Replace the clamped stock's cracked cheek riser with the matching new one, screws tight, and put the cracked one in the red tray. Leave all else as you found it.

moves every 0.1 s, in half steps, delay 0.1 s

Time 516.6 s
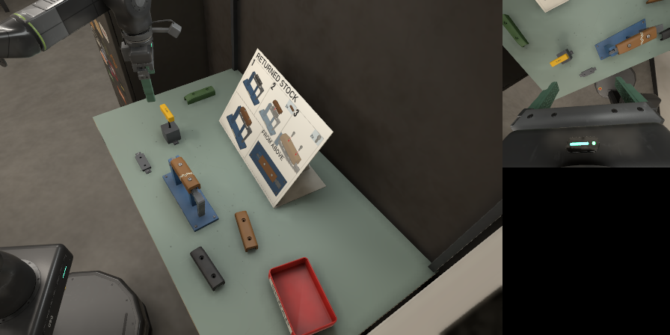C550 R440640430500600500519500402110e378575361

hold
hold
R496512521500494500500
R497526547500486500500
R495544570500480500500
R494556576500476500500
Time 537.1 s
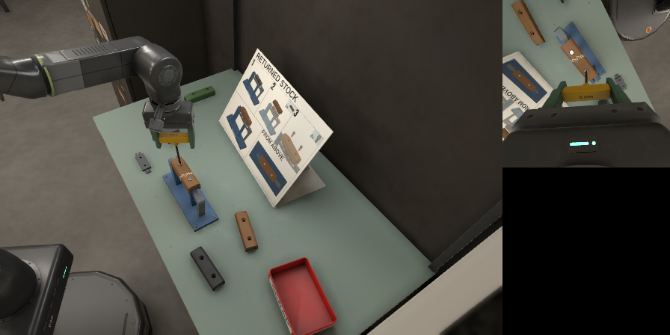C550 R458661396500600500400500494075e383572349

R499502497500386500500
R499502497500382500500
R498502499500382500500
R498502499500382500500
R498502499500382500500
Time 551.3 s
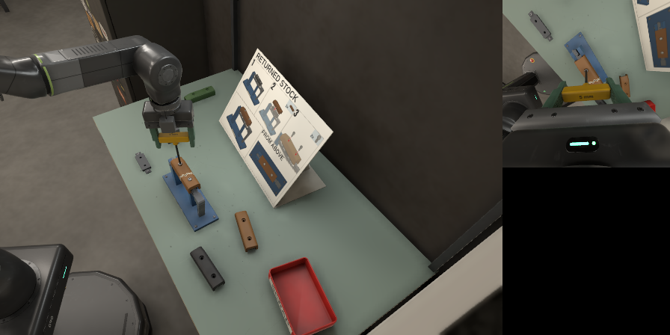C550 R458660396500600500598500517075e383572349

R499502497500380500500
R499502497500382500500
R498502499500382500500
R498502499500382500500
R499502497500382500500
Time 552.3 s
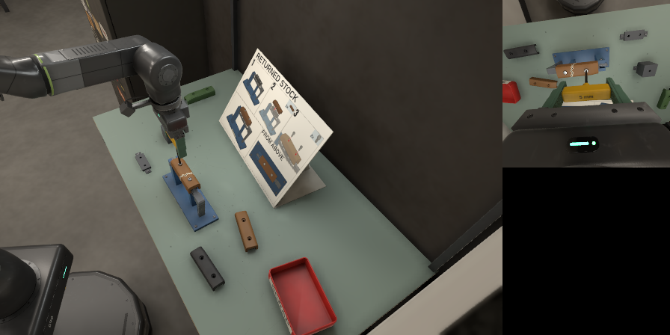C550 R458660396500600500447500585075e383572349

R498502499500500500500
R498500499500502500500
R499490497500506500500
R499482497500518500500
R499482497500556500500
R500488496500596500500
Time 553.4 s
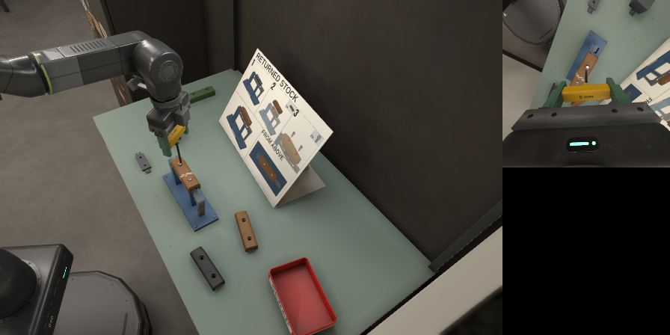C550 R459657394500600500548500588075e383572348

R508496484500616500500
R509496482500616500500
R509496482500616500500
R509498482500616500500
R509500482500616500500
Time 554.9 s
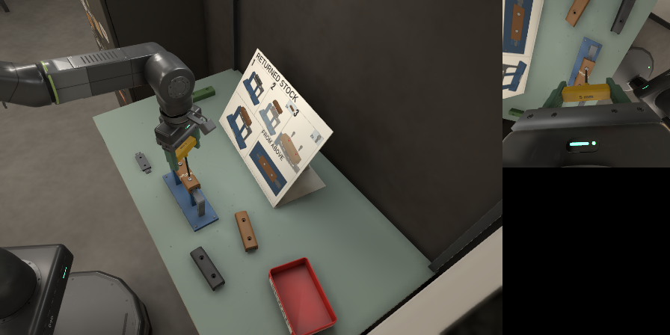C550 R466658383500600500440500420075e386572345

R499502497500616500500
R499504497500616500500
R497502498500616500500
R497502498500610500500
R498502499500568500500
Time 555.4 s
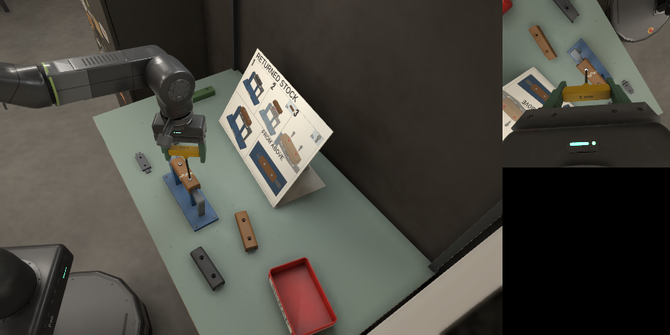C550 R466659383500600500401500516075e386572345

R498500499500524500500
hold
hold
R499500497
R499504497
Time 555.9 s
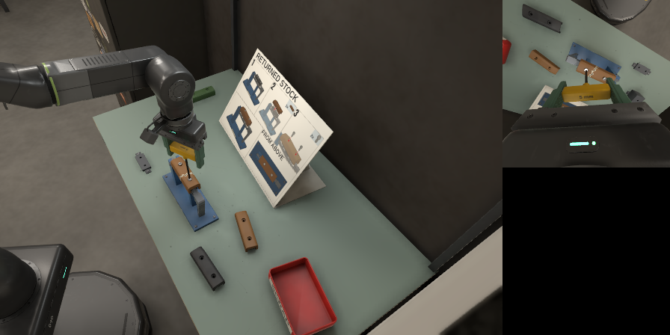C550 R466659383500600500411500545075e386572345

R498508499
R498510499
R498506499
hold
hold
R498502499501454498500
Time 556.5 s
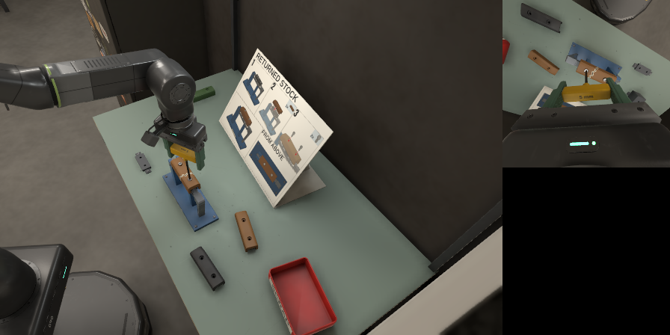C550 R466661383499600500411500545075e387572346

R498502499501404498500
R498502499500386500500
R500502500500384500500
R498502499500382500500
R498502499500382500500
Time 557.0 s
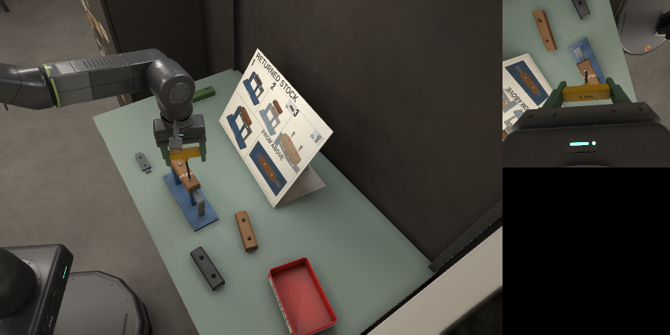C550 R466661383500600500404500470075e387572346

R498502499500384500500
R498502499500384500500
R498502499500384500500
R498502499500384500500
R498502499500382500500
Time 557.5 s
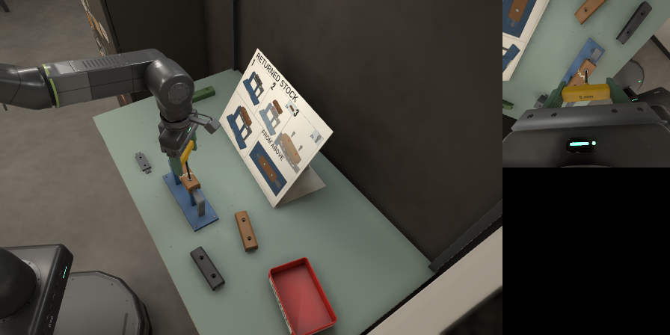C550 R466661383501600500482500402075e386572345

R498502499500382500500
R498502499500384500500
R498502499499384502500
R498502499499382502500
R498502499500382500500
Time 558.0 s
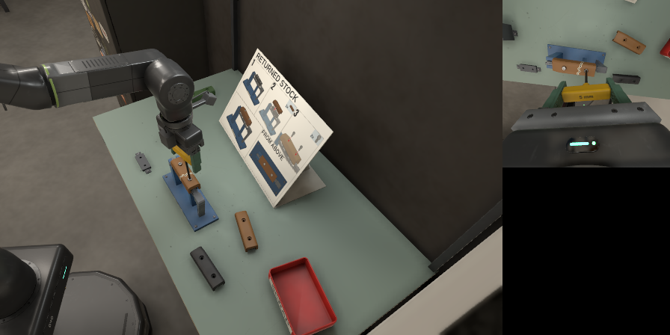C550 R466661383500600500578500438075e386572345

R498502499500384500500
R498502499500384500500
R498502499500384500500
R499502497500384500500
R499502497500382500500
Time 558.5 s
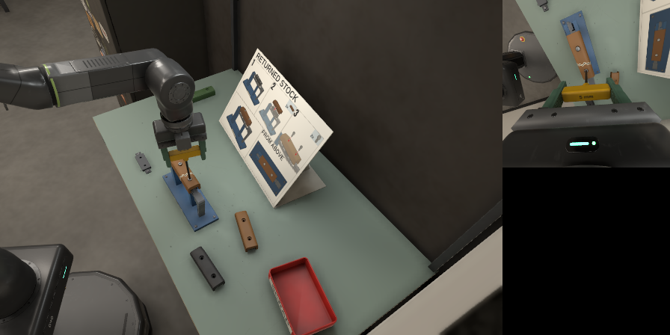C550 R466661383500600500592500540075e386572345

R499502497500382500500
R499502497500384500500
R499502497500384500500
R499502497500384500500
R498502499500392500500
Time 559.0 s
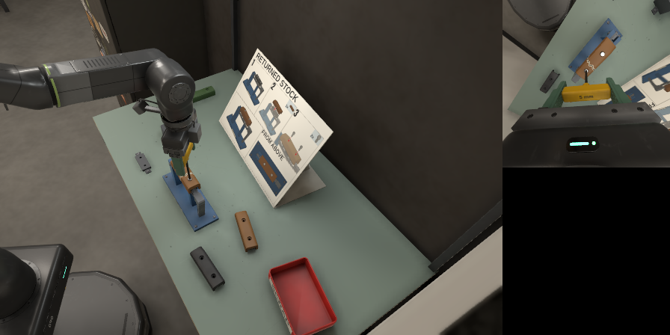C550 R466661383500600500507500600075e387572345

R498502499500430500500
hold
hold
hold
R499492497500506500500
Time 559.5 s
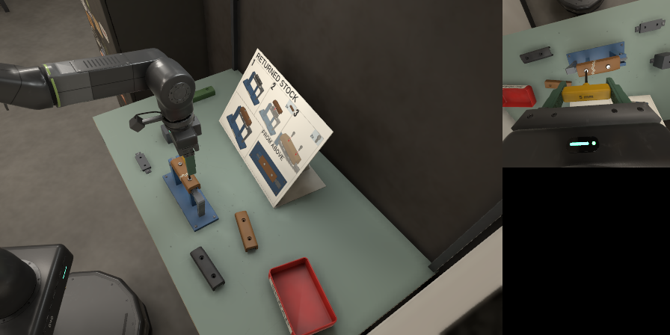C550 R466661383500600500456500590075e387572346

R499482497500518500500
R498482496501556498500
R497492498501594498500
R498498499500612500500
R498498499500614500500
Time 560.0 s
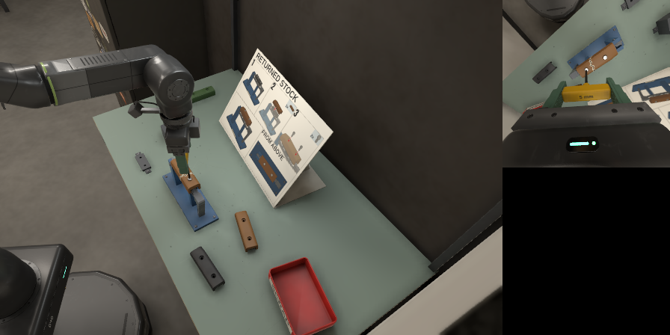C550 R466658383500600500506500600075e386572345

R498498499500614500500
R498498499500616500500
R498500499500616500500
R498500499500616500500
R497498498500616500500
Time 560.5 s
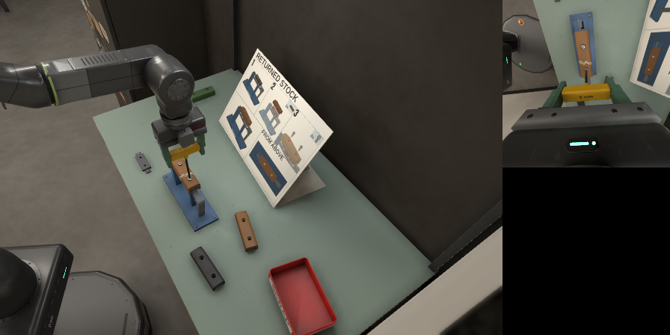C550 R466658383500600500591500541075e386572345

R498498499500616500500
R498500499500616500500
R498500499500616500500
R499498497500616500500
R499498497500616500500
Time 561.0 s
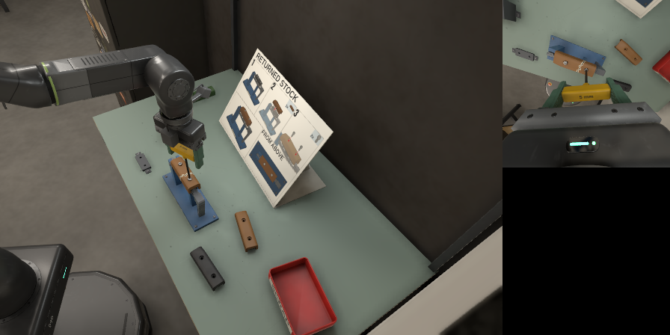C550 R466659383500600500578500438075e386572345

R499500497500616500500
R497500498500614500500
R497498498501614498500
R498498499501616498500
R499498497500616500500
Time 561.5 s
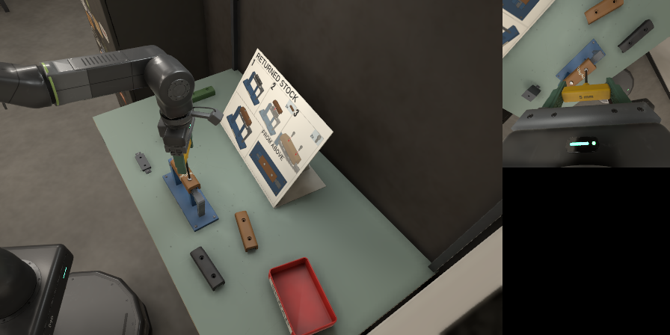C550 R466659383500600500482500402075e386572345

R499500497500616500500
R498498499500616500500
R497498498501616498500
R497498498501616498500
R497498498500608500500
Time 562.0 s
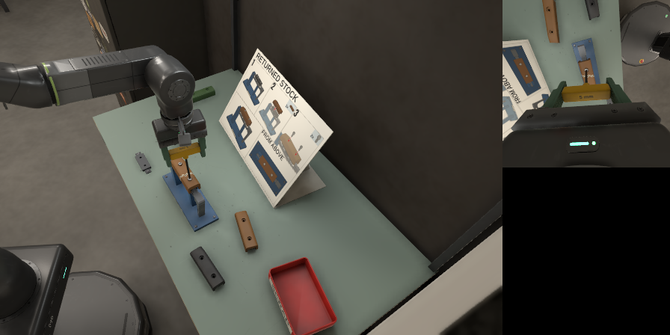C550 R466659383500600500404500471075e386572345

R499500497500568500500
hold
R498498499500504500500
hold
hold
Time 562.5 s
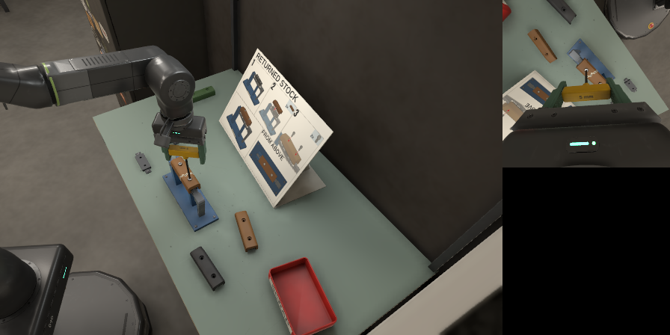C550 R466659383500600500401500512075e386572345

R498506499
R498512499500492500500
R498510499500452500500
R498502499501408498500
R498502499503386499500
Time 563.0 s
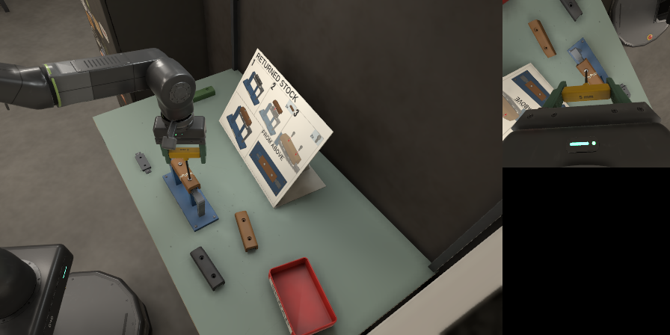C550 R466661383500600499401500488075e387572346

R498502499502382501500
R498502499500382500500
R498502499500382500500
R498502499500382500500
R498502499500382500500
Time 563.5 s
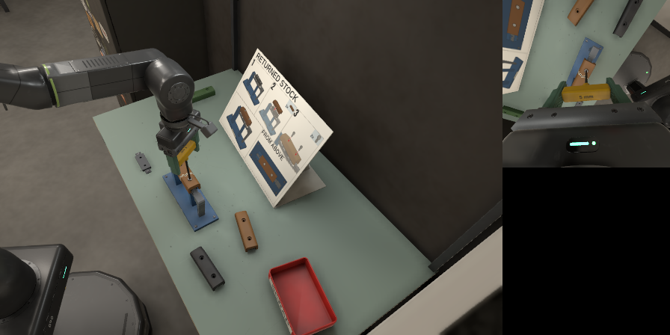C550 R466661383500600500466500406075e386572345

R498502499500382500500
R498502499500382500500
R498502499500382500500
R498502499500380500500
R498502499500380500500
